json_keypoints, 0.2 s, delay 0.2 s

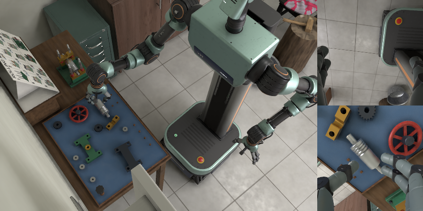R 530 -334 929, 10 -3 -99, 75 -66 10, 35, tips 0 -27 145, 12 25 147, -12 26 147. L 92 310 714, 0 0 -100, 0 -100 0, 126, tips 0 75 145, 12 -74 147, -12 -74 147. Base. Camera 882 443 2446, -32 -33 -89, -74 67 2
{"right": {"points": [518.2, -330.4, 1048.8, 509.4, -316.2, 926.8, 550.7, -352.6, 932.1], "thumb": [0.0, -26.9, 145.4], "index": [11.5, 25.4, 147.0], "middle": [-11.5, 25.7, 146.8]}, "left": {"points": [92.7, 310.3, 833.9, 92.4, 237.3, 713.8, 92.5, 383.4, 713.9], "thumb": [0.0, 75.1, 145.4], "index": [11.5, -74.1, 146.5], "middle": [-11.5, -74.1, 146.5]}, "base": [0.0, 0.0, 0.000]}

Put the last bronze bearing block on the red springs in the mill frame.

{"right": {"points": [545.0, -245.0, 1003.2, 539.6, -218.9, 883.0, 554.9, -271.9, 883.5], "thumb": [0.0, -26.6, 146.1], "index": [11.5, 25.7, 147.0]}, "left": {"points": [92.6, 310.4, 833.8, 92.5, 237.4, 713.7, 92.5, 383.5, 713.8]}}
